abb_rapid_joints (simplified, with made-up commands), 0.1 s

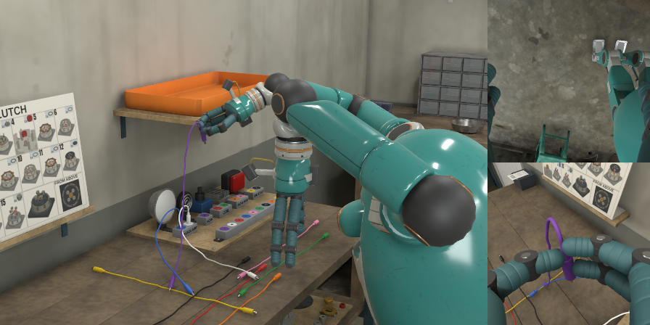R joints 76 85 -33 118 -100 46 -65, 570 -180 372, 73 53 -43, 59 -81 1, 2, tips 0 -12 131, 12 3 130, -12 10 132. L joints 113 126 -59 134 -50 107 -48, 232 371 325, 0 0 -100, 0 -100 0, 126, tips 0 75 145, 12 -74 147, -12 -74 147. Torso joints 445. Base. Camera 41 1428 752, 24 -93 -26, -97 -25 0
T_ROB_R: MoveAbsJ [75.7,84.7,-32.7,118.2,-100.2,46.5,-65.1], v10, fine, tool0;
T_ROB_R: g_MoveTo 1.9;
T_ROB_R: Set_thumb [0.0,-12.4,130.7];
T_ROB_R: Set_index [11.5,3.0,130.4];
T_ROB_R: Set_middle [-11.5,10.1,132.3];
T_ROB_L: MoveAbsJ [113.4,125.7,-59.5,134.1,-50.1,106.8,-48.4], v10, fine, tool0;
T_ROB_L: g_MoveTo 126.1;
T_ROB_L: Set_thumb [0.0,75.1,145.4];
T_ROB_L: Set_index [11.5,-74.0,146.6];
T_ROB_L: Set_middle [-11.5,-74.0,146.6];
Set_torso [444.8];
Set_base [0.0,0.0,0.0];

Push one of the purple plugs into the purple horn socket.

T_ROB_R: MoveAbsJ [65.5,89.0,-29.8,124.5,-120.7,40.1,-45.4], v500, fine, tool0;
T_ROB_R: g_MoveTo 0.0;
T_ROB_R: Set_thumb [0.0,5.5,118.7];
T_ROB_R: Set_index [11.5,-9.0,122.4];
T_ROB_R: Set_middle [-11.5,-5.9,122.3];
Set_base [-0.1,-0.2,0.0];
